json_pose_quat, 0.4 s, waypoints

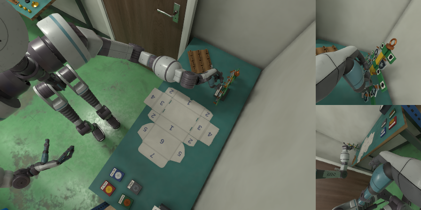R 236 -210 85, -56 83 -3, 81 53 -26, 119, tips 21 -14 152, 30 130 154, 6 130 155. L 619 772 154, 75 33 -58, 42 -91 3, 0, tips 24 -43 133, 27 -72 135, 9 -55 80. Base. Camera 739 139 1183, -26 22 -94, 67 75 0
{"right": {"position": [0.236, -0.210, 0.085], "rotation": [0.653, -0.418, -0.582, -0.245], "gripper": 0.119, "thumb": [0.021, -0.014, 0.152], "index": [0.030, 0.130, 0.154], "middle": [0.006, 0.130, 0.155]}, "left": {"position": [0.619, 0.772, 0.154], "rotation": [0.089, -0.865, -0.198, -0.452], "gripper": 0.000, "thumb": [0.024, -0.043, 0.133], "index": [0.027, -0.072, 0.135], "middle": [0.009, -0.055, 0.080]}, "base": [0.000, 0.000, 0.000]}

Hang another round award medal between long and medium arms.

{"left": {"position": [0.629, 0.774, 0.153], "rotation": [0.036, -0.862, -0.230, -0.451], "thumb": [0.025, -0.048, 0.131], "index": [0.028, -0.067, 0.133]}, "base": [0.000, 0.000, 0.001]}
